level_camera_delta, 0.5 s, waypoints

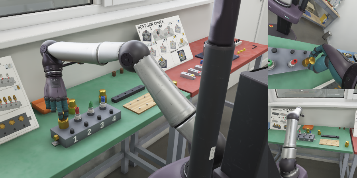R -248 545 881, 0 100 0, 29 0 -96, 23, tips 14 27 125, 24 64 126, 6 65 126, -10 40 66, -21 39 60. Base. Camera 644, 1 44 90, 100 -2 0

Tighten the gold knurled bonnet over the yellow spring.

R499499500500616500483t503515496i499496498m500495498r500500494l501501495 B500500500
